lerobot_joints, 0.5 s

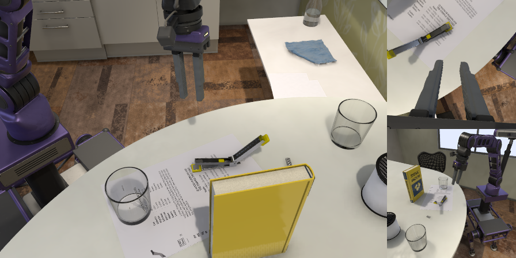R joints 69 22 14 65 -14 87 -80, 256 -489 157, -8 -17 -98, -40 91 -13, 26. Torso joints 91. Camera -92 -895 605, 45 53 -72, 74 -67 -3
{"j1.pos": 69.4, "j2.pos": 22.1, "j3.pos": 13.7, "j4.pos": 65.4, "j5.pos": -14.3, "j6.pos": 86.9, "j7.pos": -80.2, "grip.pos": 33, "t1.pos": 91.5}

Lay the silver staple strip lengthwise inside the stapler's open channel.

{"j1.pos": 60.1, "j2.pos": 37.4, "j3.pos": 14.0, "j4.pos": 51.1, "j5.pos": -26.2, "j6.pos": 82.7, "j7.pos": -90.2, "grip.pos": 33, "t1.pos": 91.4}
